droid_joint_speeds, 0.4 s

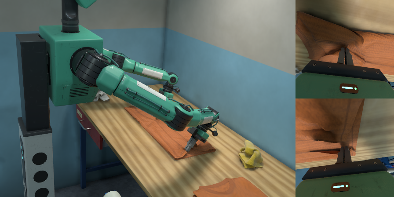R joints 59 25 -78 56 84 -104 30, 588 -235 826, -57 -1 -82, 1 -100 1, 2. L joints 64 19 -76 42 77 -93 22, 691 241 837, -33 -1 -94, -1 -100 1, 3. Torso joints 739. Base. Camera -333 -1460 1696, 45 81 -37, 89 -46 6

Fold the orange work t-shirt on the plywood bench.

[0.00, 0.00, 0.00, -0.01, 0.00, 0.00, -0.01, 1.00, 0.00, 0.00, 0.00, -0.01, 0.00, 0.00, -0.01, 0.95, 0.000, 0.000, 0.000, 0.000]
